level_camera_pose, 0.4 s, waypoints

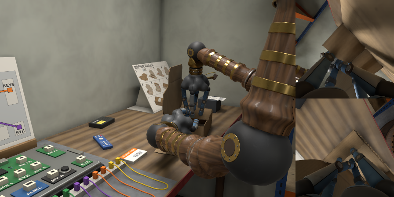R 227 315 1180, 5 98 21, -36 21 -91, 0, tips 0 27 159, 31 8 190, -1 38 190, -29 2 189. L 167 329 1013, 45 13 88, -5 99 -11, 0, tips 0 -26 162, 33 -5 190, -1 -34 190, -34 -4 190. Base. Camera 401, 0 22 98, 100 -1 0
R557579545505598521464521409000t500500500i500500500m500500500r500500500 L542582503545513588495599489000t500500500i500500500m500500500r500500500 B500500500

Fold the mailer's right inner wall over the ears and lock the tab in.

R557586544506598516464517408000t500502499i504497500m500498500r494503501 L542584503546511588495599490000t500499499i502508501m500501500r506510499
